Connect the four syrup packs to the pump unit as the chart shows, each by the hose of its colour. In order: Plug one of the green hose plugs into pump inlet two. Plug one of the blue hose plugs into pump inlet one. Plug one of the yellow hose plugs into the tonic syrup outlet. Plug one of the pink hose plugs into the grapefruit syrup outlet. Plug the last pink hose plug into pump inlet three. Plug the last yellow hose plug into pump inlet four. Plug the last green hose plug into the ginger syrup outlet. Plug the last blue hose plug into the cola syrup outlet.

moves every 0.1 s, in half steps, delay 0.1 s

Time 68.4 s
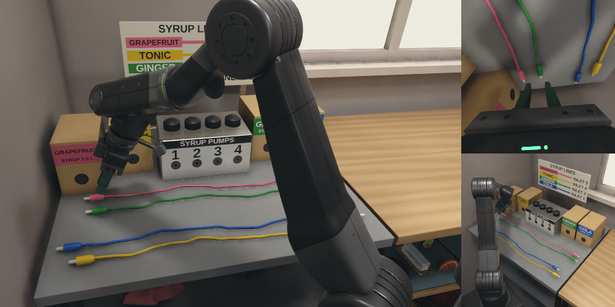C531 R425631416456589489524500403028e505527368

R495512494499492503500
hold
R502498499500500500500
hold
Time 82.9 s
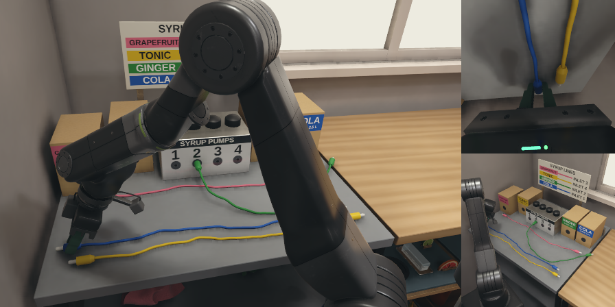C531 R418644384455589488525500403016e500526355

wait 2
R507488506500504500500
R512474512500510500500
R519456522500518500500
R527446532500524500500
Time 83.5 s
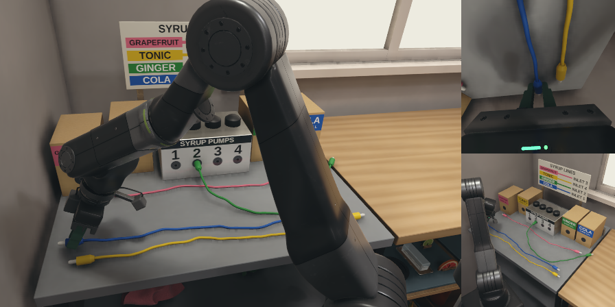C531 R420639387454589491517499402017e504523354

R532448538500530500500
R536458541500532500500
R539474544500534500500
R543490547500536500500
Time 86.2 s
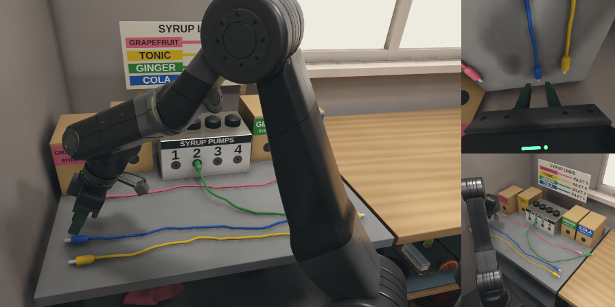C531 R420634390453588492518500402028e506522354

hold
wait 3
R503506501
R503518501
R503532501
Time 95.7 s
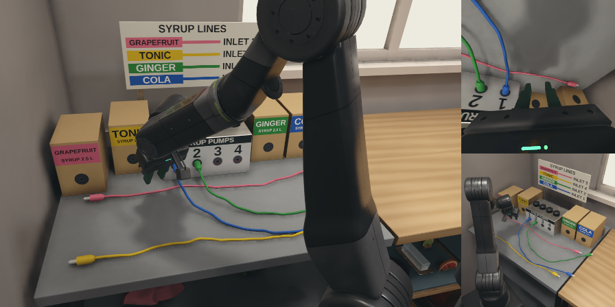C531 R454627424467588533428500430028e523515354

R470500443500462500500
R470500443498462501500
R470498443498462501500
R470498443500462500500
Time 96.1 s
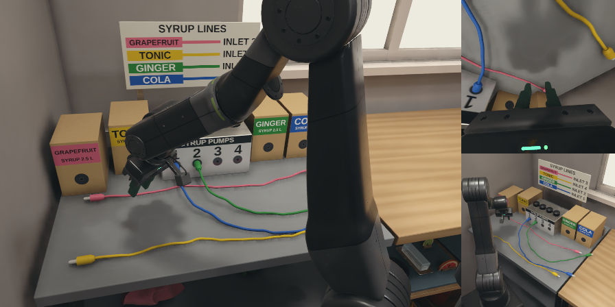C531 R447627412459588523451500413028e523515351

R470500443500462500500
R472500442498462501500
R472500442498460501500
R472500442500460500500
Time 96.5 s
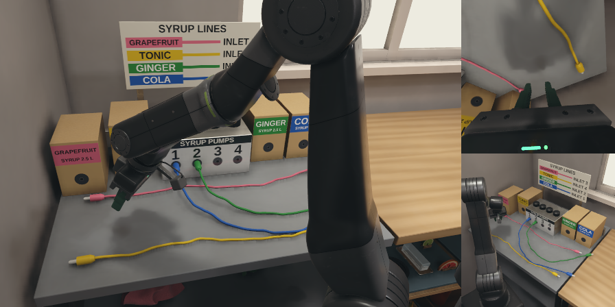C531 R440627400454588510478500402028e522515350

R472500442500462500500
R472502442498462501500
R474508442498462501500
R473516444500462500500
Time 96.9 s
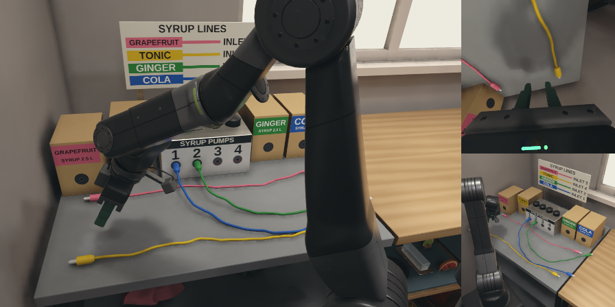C531 R434628387453588496507500400028e519515349

R476522445500464500500
R477526449498466501500
R484518463498474501500
R491512475500484500500
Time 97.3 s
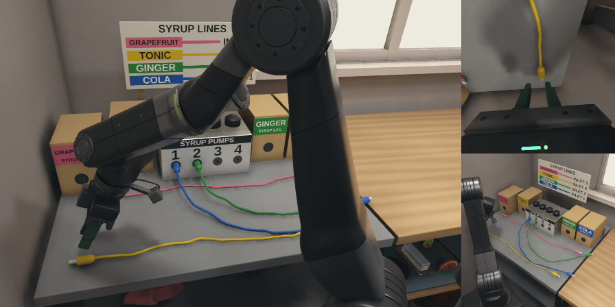C531 R428633377456588485531499405028e513518349

R497504488
hold
hold
hold
hold
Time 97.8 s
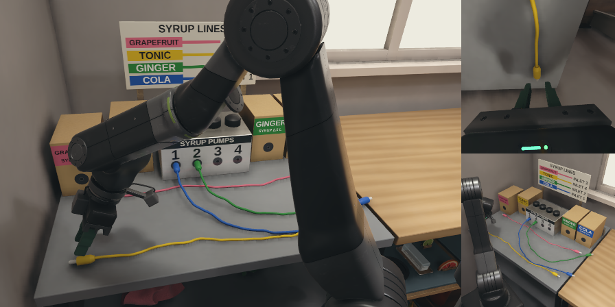C531 R428634375456588484533500406028e512518349

hold
R503508501
R503520501500504500500
R503534501500508500500
R503540501501510502500
R504536500501508502500
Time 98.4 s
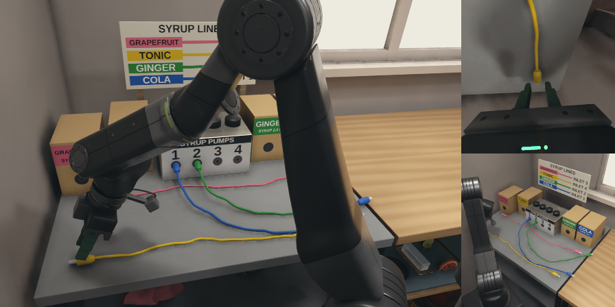C531 R428640375455588486530500404028e509520350

R503524501500506500500
R503510501
hold
hold
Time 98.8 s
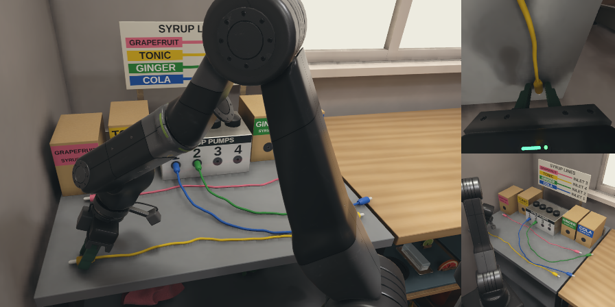C531 R428644376455588488526500403028e507521350

R502500499500500500472
hold
hold
hold
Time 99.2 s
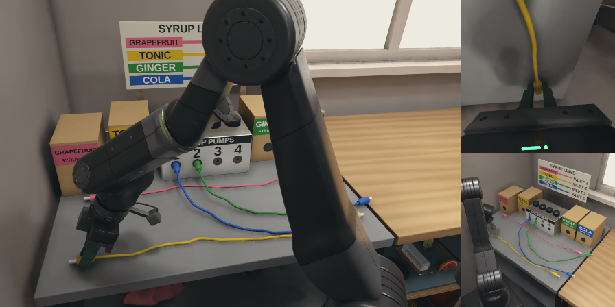C531 R428644376455588488526500403017e507521350

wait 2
R501488508501504502500
R503474516501510502500
R504456529500518500500
R505444541500526500500
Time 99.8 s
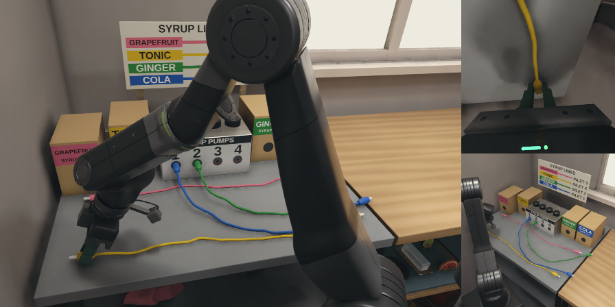C531 R428641378454588490521500402016e510519350

R505448550500532500500
R507458554500534500500
R506476557500536500500
R506488558500538500500
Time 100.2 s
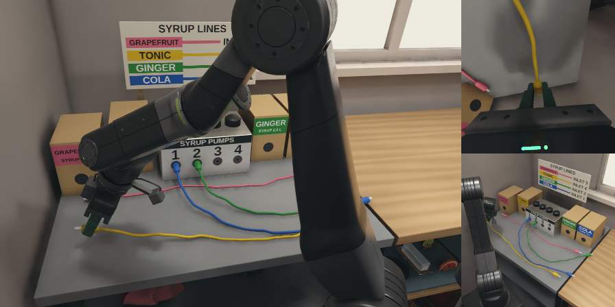C531 R430631389453588501497500400016e515517349

R506496558500538500500
R508496558503538501500
R509496559503538501500
R511498559500538500500
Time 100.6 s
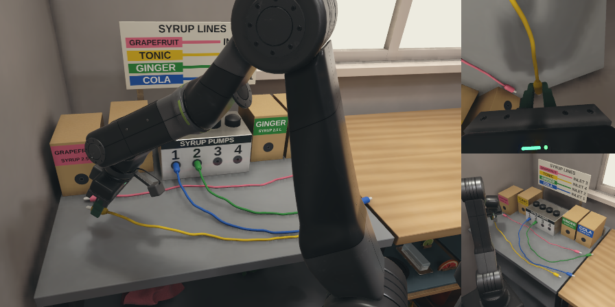C531 R431630402455588514469500405017e514518352

R509498559500538500500
R509496559502538499500
R511496559502538499500
R510496557501538502500
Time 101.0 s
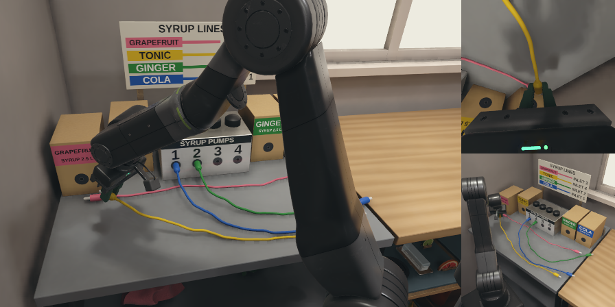C531 R433629415462588526443500418017e511520355

R510498557501538502500
R511496559500538500500
R513496558500538500500
R512498556500538500500
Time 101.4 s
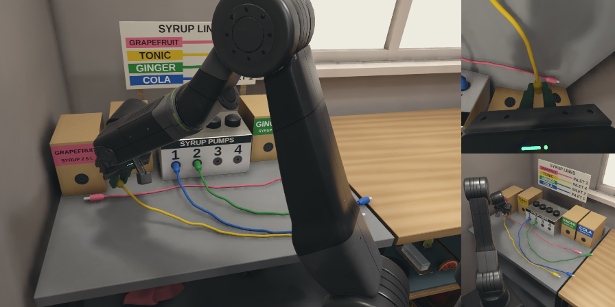C531 R435629428470588536422500437017e508522359

R510502557502538499500
R508508558502538499500
R508516558500534500500
R509522555500530500500
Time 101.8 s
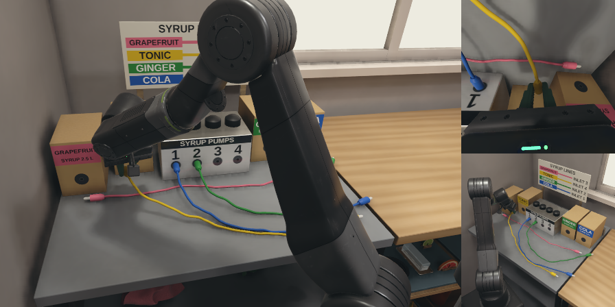C531 R436630440482588543408500461017e503527365

R507518541501522502500
R504510524503514501500
R503502512500508500500
hold
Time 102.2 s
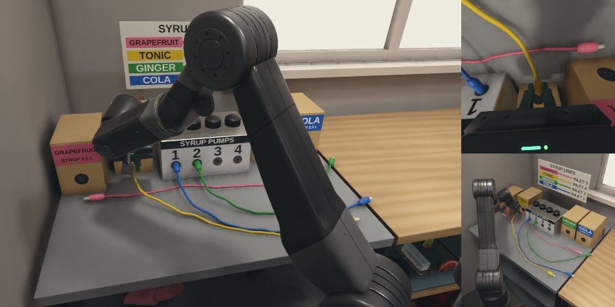C531 R437634448488588546403500475017e499531369

R502500499500500500500
hold
R501498497
hold
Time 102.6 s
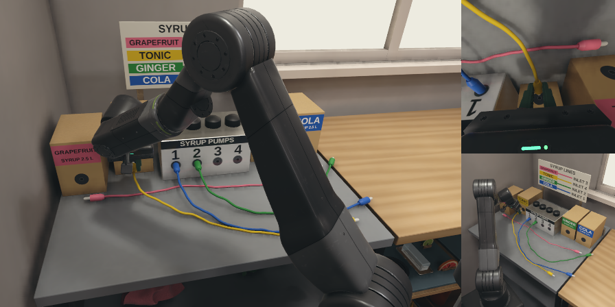C531 R437634449489588545403500476017e499531370

hold
hold
R503498497
hold
R501498497
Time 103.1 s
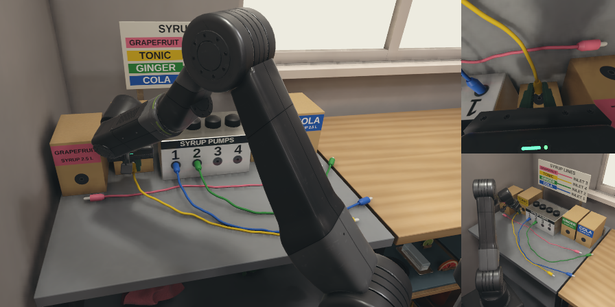C531 R438634448489588545403500476016e499531369

hold
hold
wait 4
R500496509
R497496519500502500500
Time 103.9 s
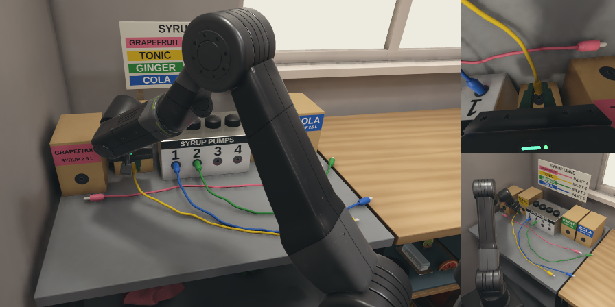C531 R437634449489588545403500476016e499531370

R498496521
R498498516
R498498514
R498498514
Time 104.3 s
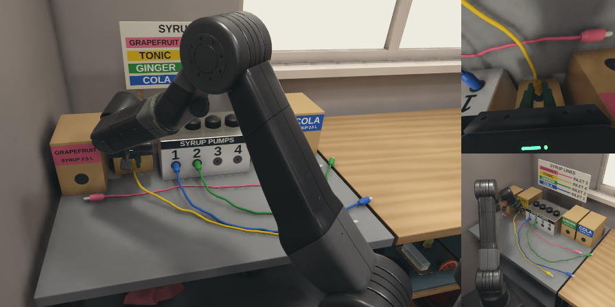C531 R436634453489588545403500476016e498533372

R498498516
R497498517
R496498521
R496498521
